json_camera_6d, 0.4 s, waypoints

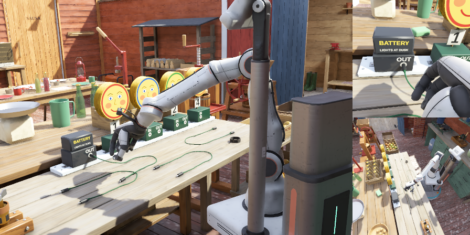R -262 169 1466, -40 92 5, -39 -21 90, 20, tips 24 38 155, 24 96 156, 9 61 106, -14 57 94, -30 55 85. Base. Camera 609, -3 -97 -26
{"arm": {"position": [-0.262, 0.169, 1.466], "rotation": [-0.831, -0.336, -0.443, -0.390, -0.214, 0.896], "gripper": 0.020, "thumb": [0.024, 0.038, 0.155], "index": [0.024, 0.096, 0.156], "middle": [0.009, 0.061, 0.106], "ring": [-0.014, 0.057, 0.094], "little": [-0.030, 0.055, 0.085]}, "base": [0.000, 0.000, 0.000]}

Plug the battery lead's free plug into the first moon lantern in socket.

{"arm": {"position": [-0.224, 0.198, 1.436], "rotation": [-0.580, -0.269, -0.769, -0.772, -0.123, 0.624], "gripper": 0.020, "thumb": [0.024, 0.038, 0.155], "index": [0.024, 0.096, 0.156], "middle": [0.009, 0.061, 0.106], "ring": [-0.014, 0.056, 0.093], "little": [-0.029, 0.055, 0.084]}, "base": [0.000, 0.000, 0.000]}
